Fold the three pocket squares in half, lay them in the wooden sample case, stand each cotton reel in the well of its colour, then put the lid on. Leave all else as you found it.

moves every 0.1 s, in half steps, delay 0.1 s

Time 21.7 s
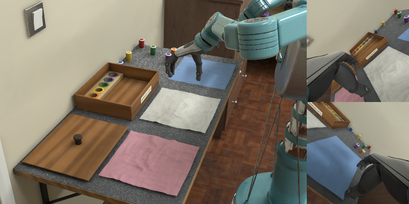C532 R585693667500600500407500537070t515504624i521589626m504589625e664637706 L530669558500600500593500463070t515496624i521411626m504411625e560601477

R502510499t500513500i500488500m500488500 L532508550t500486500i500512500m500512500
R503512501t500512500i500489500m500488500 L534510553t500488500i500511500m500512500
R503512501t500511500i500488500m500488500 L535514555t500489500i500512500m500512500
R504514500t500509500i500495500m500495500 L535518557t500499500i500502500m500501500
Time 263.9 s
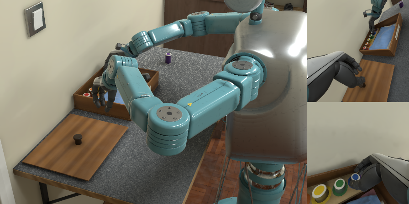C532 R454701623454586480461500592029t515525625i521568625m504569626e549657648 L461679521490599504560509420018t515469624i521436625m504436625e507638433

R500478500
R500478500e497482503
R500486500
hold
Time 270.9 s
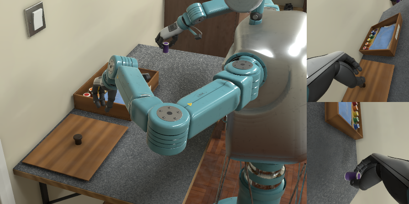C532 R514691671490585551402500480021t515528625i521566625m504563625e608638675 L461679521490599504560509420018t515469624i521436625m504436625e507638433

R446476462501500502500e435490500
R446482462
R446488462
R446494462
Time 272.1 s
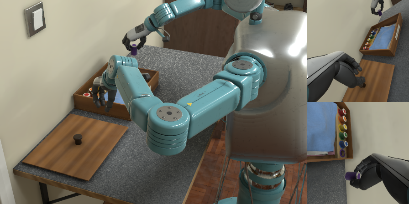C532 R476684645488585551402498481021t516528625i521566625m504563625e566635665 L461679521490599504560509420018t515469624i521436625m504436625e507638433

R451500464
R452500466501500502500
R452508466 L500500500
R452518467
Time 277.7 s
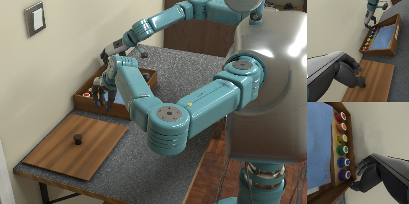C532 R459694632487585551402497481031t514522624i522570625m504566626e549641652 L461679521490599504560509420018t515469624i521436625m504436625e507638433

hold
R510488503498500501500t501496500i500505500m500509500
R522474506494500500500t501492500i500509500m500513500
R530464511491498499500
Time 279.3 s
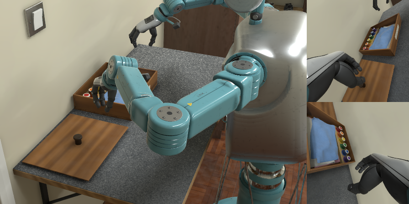C532 R495678647488597521403492479050t515514624i522579625m504579626e588635674 L461679521490599504560509420018t515469624i521436625m504436625e507638433

R560492536486498497500
R557494535486498497500
R557496533486498497500
R552496533486498497500
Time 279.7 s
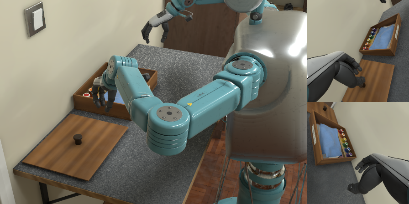C532 R506677653489599512403492478050t515514624i522579625m504579626e603636675 L461679521490599504560509420018t515469624i521436625m504436625e507638433

R549498530488500498500
R544500528490500497500
R536500524490498497500
R519500516
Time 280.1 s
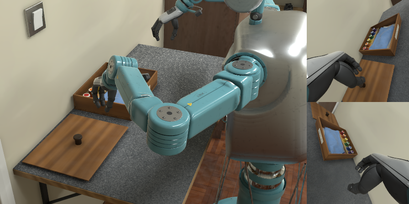C532 R515677659490599504403491478050t515514624i522579625m504579626e614637675 L461679521490599504560509420018t515469624i521436625m504436625e507638433

hold
R500500500
hold
hold
L487504499499500498500t500506500i500495500m500494500
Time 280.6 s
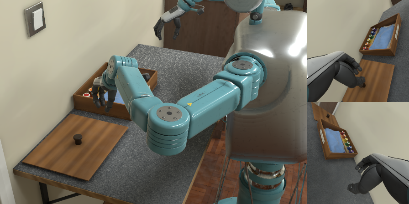C532 R516677660490599504403491478050t515514624i522579625m504579626e615637675 L461679521490599504560509420018t515470624i521436625m504436625e507638433

L473506498498498494500t500512500i500489500m500489500
L462512498497498493500t500513500i500487500m500487500
L459514495498496494500i500491500
L457520496498496494500m500496500
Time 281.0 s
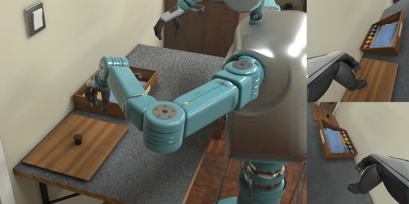C532 R516677660490599504403492478050t515514624i522579625m504579626e615637675 L453682520495600502562504422044t515482624i521423625m504423625e504639436

L457524496497496493500
L459528495498498494500
L461530494499498496500
L465534495
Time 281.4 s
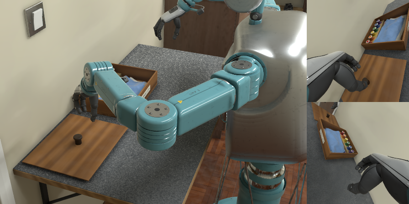C532 R516677660490599504403492478050t515514624i522579625m504579626e615637675 L445688519499600500563501423045t515483624i521423625m504423625e500640440

L471538497499500498500
L473542498
L477548496
L484550498
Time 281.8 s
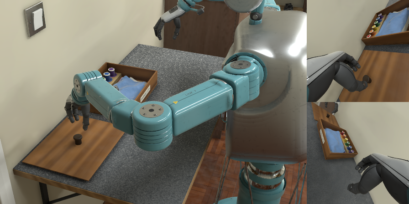C532 R516677660490599504403492478050t515514624i522579625m504579626e615637675 L439697519500600500563500423045t515483624i521423625m504423625e498644443

L490550497
L496546500
L500540500
L500536500
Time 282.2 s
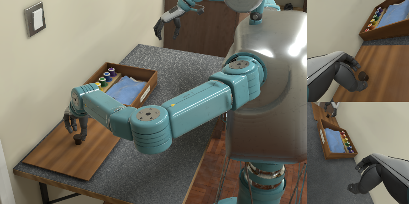C532 R516677660491599504403492478050t515514624i522579625m504579626e615637675 L439707519500600500563500422045t515483624i521423625m504423625e498647444

L500530500
L500518500
hold
hold
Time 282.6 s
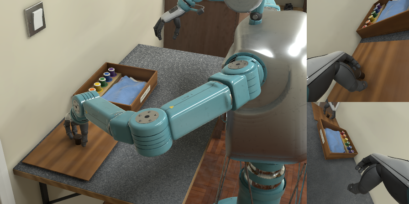C532 R516677660490599504403492478050t515514624i522579625m504579626e615637675 L438710519500600500563500423045t515483624i521423625m504423625e498649444

hold
Lt500494500i500505500m500505500
hold
Li500505500m500505500
Lt500496500i500505500m500505500
Lt500497500i500505500m500505500
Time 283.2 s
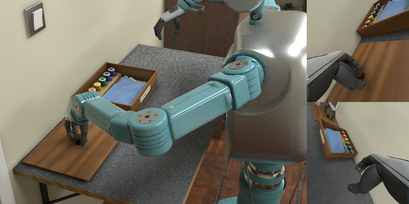C532 R516677660490599504403492478050t515514624i522579625m504579626e615637675 L438710519500600500563500423034t515478624i521428625m504428625e498649444

Lt500497500i500505500m500505500
Lt500497500i500505500m500505500
Lt500497500i500505500m500505500
Lt500497500i500505500m500505500
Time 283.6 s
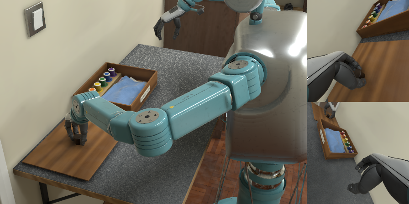C532 R516677660490599504403492478050t515514624i522579625m504579626e615637675 L438710519500600500563500423024t515474624i521435625m504435625e498649444

Lt500496500i500505500m500505500
Lt500496500i500506500m500505500
Lt500496500i500500499m500500499
Lt500497499i500503499m500502499
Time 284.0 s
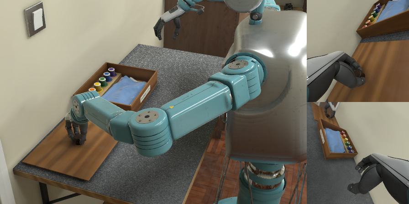C532 R516677660490599504403492478050t515514624i522579625m504579626e615637675 L438710519500600500563500423017t515471624i521439626m504439626e498649444

Lt501488497i499508497m500504498
Lt502481493i499515495m500508497
Lt502478492i499516494m501509496
Lt502481494i499513496m501507498
Lt501486496i499510497m501506498
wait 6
L500492500
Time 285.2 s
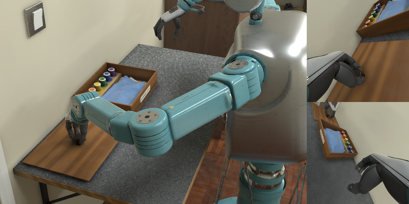C532 R516677660491599504403492478050t515514624i522579625m504579626e615637675 L438710519500600500563500423014t516469624i521440625m504440625e498649444

L500484500
L500478500t501484495i499511496
L500474500t501483494i499512495m500507497e499484498
L500470500t502481493i499513495
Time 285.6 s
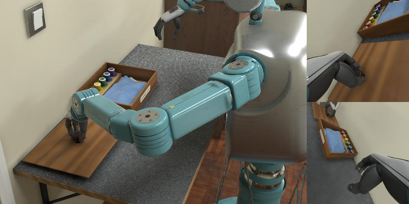C532 R516677660490599504403492478050t515514624i522579625m504579626e615636675 L438705518500600500563500423014t515469624i521441625m504440625e498647444

L501468502t502478492i499515494m500508496
L500468500
L500466500t502479493
L500464500
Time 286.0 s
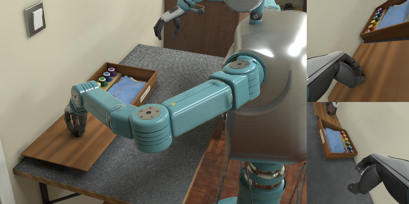C532 R516677660491599504403492478050t515514624i522579625m504579626e615636674 L438700518500600500563500423013t516469624i522441625m504440625e498645443

L501466502
L500466500
L500466500
L500468500
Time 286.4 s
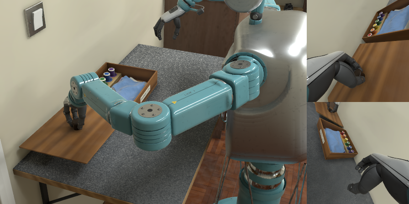C532 R516677660491599504403492478050t515514624i522579625m504579626e615636675 L438693518500600500563500423013t516468624i522441625m504440625e498643443

L500470500
L500472500
L500474500
L500478500
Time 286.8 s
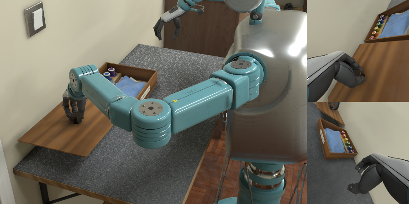C532 R516677660491599504403492478050t515514624i522579625m504579626e615636675 L438687518500600500563500423013t516468624i522441625m504440625e498641443

L500480500
hold
L500494500
hold
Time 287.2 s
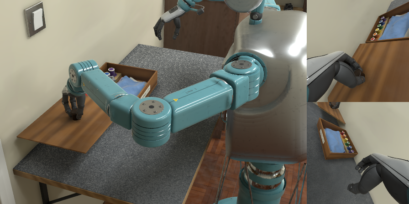C532 R516677660491599504403492478050t515514624i522579625m504579626e615636674 L438685518500600500563500423013t516468624i522441625m504440625e498640443

hold
L504498511
L509498522500498500500
L513498532
L513498533
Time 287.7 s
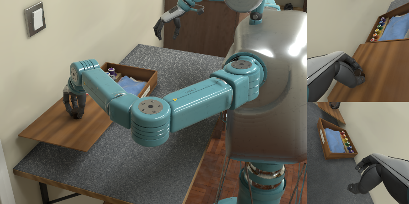C532 R516677660491599504403492478050t515514624i522579625m504579626e615636674 L440685521500600500564500423013t516468624i522441625m504440625e497641445

L514498535e489494515
L516498539e489494515
L517498543501500502500e487496520
L517498543
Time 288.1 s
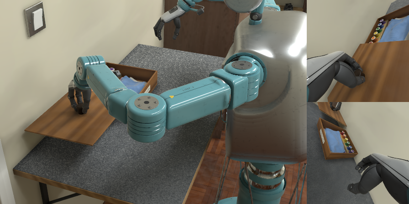C532 R516677660491599504403492478050t515514624i522579625m504579626e615637675 L443685531500600500564500423013t516468624i522441625m504440625e494640449

L518498545503498501500
L519498548
L518498551
L519498553
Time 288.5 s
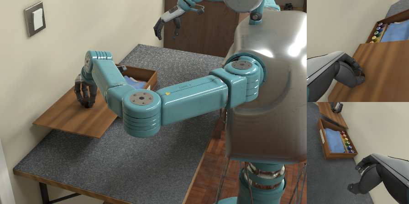C532 R516677660491599504403492478050t515514624i522579625m504579626e615637675 L446685539499600501565501424013t516468624i522441625m504440625e491640454

L521498552
L521498552
L520498555503498501500
L519500557e485496543
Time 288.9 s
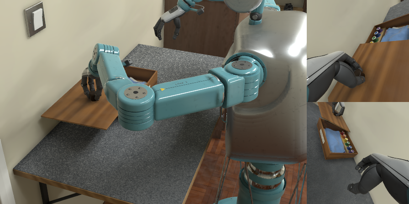C532 R516677660491599504403492478050t515514624i522579625m504579626e615637675 L451685552499600502565502424013t516468624i522441625m504440625e488641463

L521500556e486494545
L520498555e488496544
L521498556e489500548
L519498557501500502500e491500551
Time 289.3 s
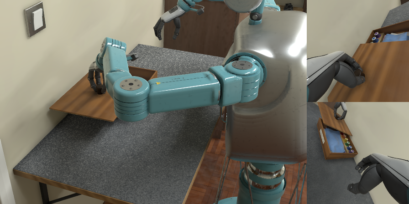C532 R516677660491599504403492478050t515514624i522579625m504579626e615637675 L455685563499600502565502424013t516468624i522441625m504440625e485640472

L519500557e491500553
L518500555e492500551
L520500555e494500550
L519500553503498501500e497500551
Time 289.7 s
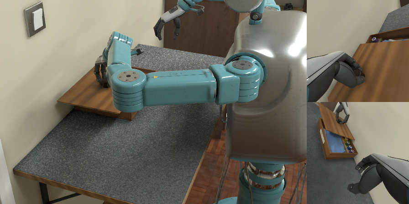C532 R516677660491599504403492478050t515514624i522579625m504579626e615637675 L459686576498600502565503424013t516468624i522441625m504440625e483640483

L516502552
L516502550
L514502546
L514502544
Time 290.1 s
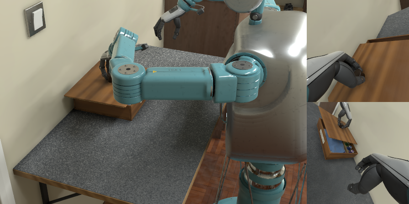C532 R516677660491599504403492478050t515514624i522579625m504579626e615637675 L463686587498600503566504425013t516468624i522441625m504440625e483641493

L510504541
L509506539
L507510534
L508514529
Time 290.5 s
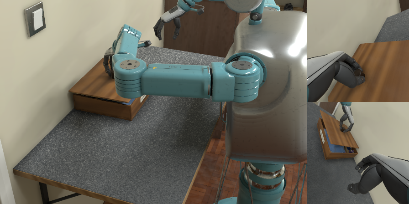C532 R516677660491599504403492478050t515514624i522579625m504579626e615637675 L465688595498600503566504425013t516468624i522441625m504440625e484642502

L505514528
L505514524
L502508514
hold
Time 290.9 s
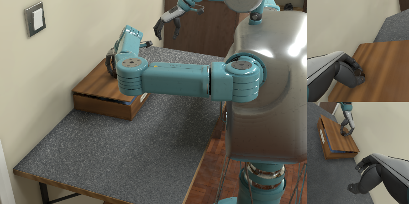C532 R516677660491599504403492478050t515514624i522579625m504579626e615637675 L466691600498600503566504425013t516468624i522441625m504440625e486644507

hold
Lt501479493m501508497
hold
hold
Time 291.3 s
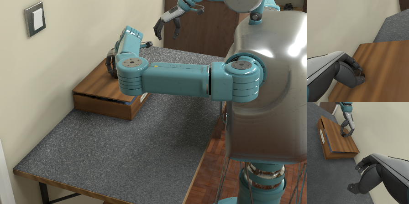C532 R516677660491599504403492478050t515514624i522579625m504579626e615637675 L465691600498600503566504425013t515468624i522441625m504440625e486644507

L502498499
hold
L502500499
L502502499498500501500
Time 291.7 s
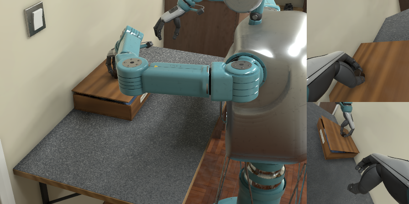C532 R516677660491599504403492478050t515514624i522579625m504579626e615637675 L466691600498600503566504425013t515468624i522441625m504439626e486644506

L502504499
L502504499e500496500
L502506499e499496498
L500504500
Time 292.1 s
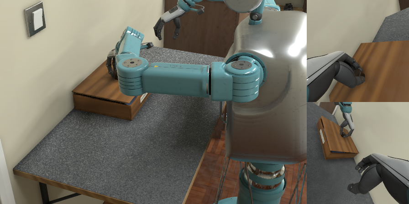C532 R516677660491599504403492478050t515514624i522579625m504579626e615637675 L466693600498600503566504425013t515468624i522441625m504439626e486644507

L500504500
L500504500
L502506499
L500508500
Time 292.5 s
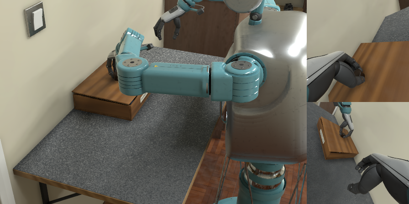C532 R516677659490599504403491478050t515514624i522579625m504579626e615637675 L466694600497600503566504425013t515468624i522441625m504439626e486644507

L500510500500500500500
L500498500
hold
hold
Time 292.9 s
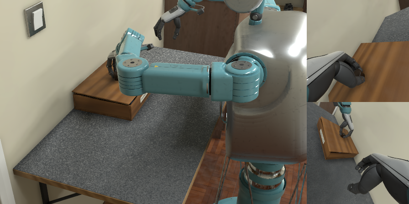C532 R516677660491599504403492478050t515514624i522579625m504579626e615637675 L466693600497600503566504425013t515468624i522441625m504439626e486644507

hold
hold
Lt503479492m501509496
hold
L500496500
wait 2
L500496500500498500500
hold
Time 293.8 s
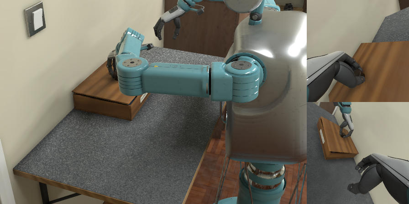C532 R516677660491599504403492478050t515514624i522579625m504579626e615637675 L466693600497600503566504425013t515468624i522441625m505439626e486644507

L500498500500498500500
L500498500500498500500
L500498500500496500500
L500498500500496500500
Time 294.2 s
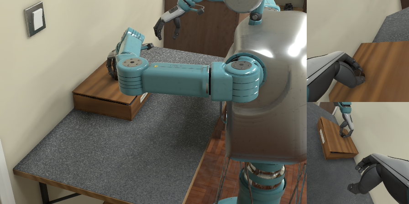C532 R516677660491599504403492478050t515514624i522579625m504579626e615637675 L466693600497600503568504427013t515468624i522441625m505439626e486644507

L502498499500496500500
hold
L500498500500498500500
hold
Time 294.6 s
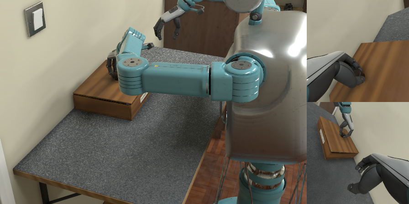C532 R516677660491599504403492478050t515514624i522579625m504579626e615637675 L466693600497600503570504428013t516468624i522441625m505439626e486644507

hold
hold
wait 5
L500500500
hold
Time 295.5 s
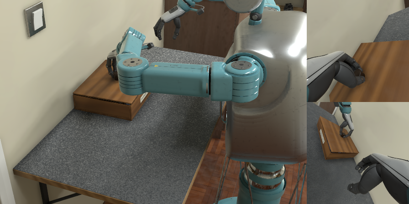C532 R516677660491599504403492478050t515514624i522579625m504579626e615637675 L466693600497600503570504428013t516468624i522441625m505439626e486644507

L502502499
L502502499
L500502500
L500502500
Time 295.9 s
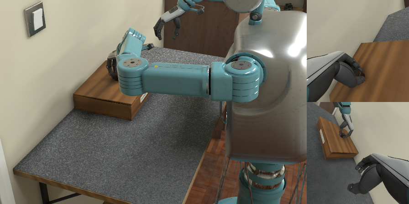C532 R516677660491599504403492478050t515514624i522579625m504579626e615637675 L466694600497600503570504428013t516468624i522441625m505439626e486645507

hold
L500502500
hold
L500502500
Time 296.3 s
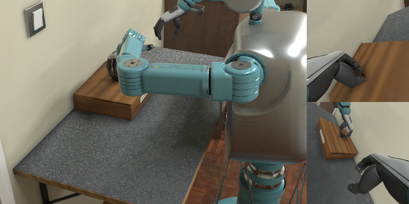C532 R516677660491599504403492478050t515514624i522579625m504579626e615637675 L466695600497600503570504428013t516468624i522441625m505439626e486645507

hold
L502502499
hold
L500502500
